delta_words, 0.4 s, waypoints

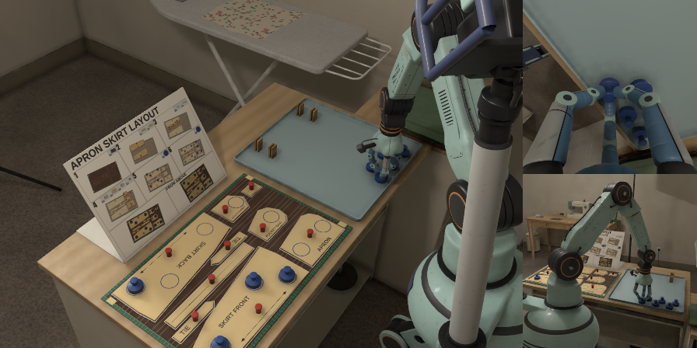R 361 1084 1224, 0 100 0, 11 0 99, 15, tips 0 -16 147, 12 7 147, -14 8 147. Base. Camera 1126, 0 67 74, 100 0 0

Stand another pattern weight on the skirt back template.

R left 18 up 39 near 12 ccw 1 close 15t500516493i484491489m519489490 B500500500
